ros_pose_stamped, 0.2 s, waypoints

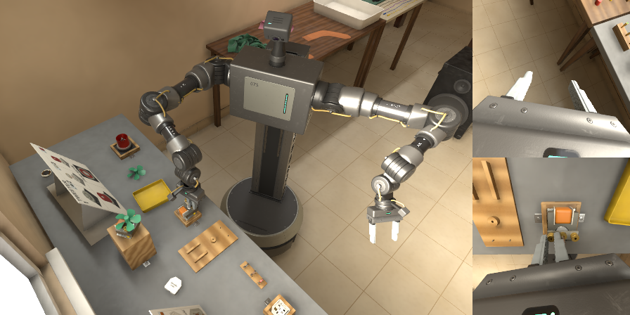R 552 -161 91, 0 0 -100, -22 -98 0, 13. L 447 573 156, 50 29 -82, 50 -87 0, 73. Base. Camera 1200 288 1216, -63 -25 -73, -38 92 1
right_pose: {position: {x: 0.5525, y: -0.1607, z: 0.0905}, orientation: {x: -0.994, y: 0.111, z: 0.002, w: 0.000}}
right_gripper: {position: 0.0131}
left_pose: {position: {x: 0.4473, y: 0.5731, z: 0.1558}, orientation: {x: -0.921, y: -0.247, z: -0.290, w: 0.078}}
left_gripper: {position: 0.0729}
base: {forward: 0.0000, left: 0.0000, turn_left: 0.000}

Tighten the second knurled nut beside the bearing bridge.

right_pose: {position: {x: 0.5524, y: -0.1613, z: 0.0913}, orientation: {x: -0.925, y: 0.380, z: 0.002, w: 0.001}}
right_gripper: {position: 0.0001}
left_pose: {position: {x: 0.4475, y: 0.5731, z: 0.1559}, orientation: {x: -0.922, y: -0.249, z: -0.287, w: 0.079}}
base: {forward: 0.0001, left: 0.0000, turn_left: 0.001}
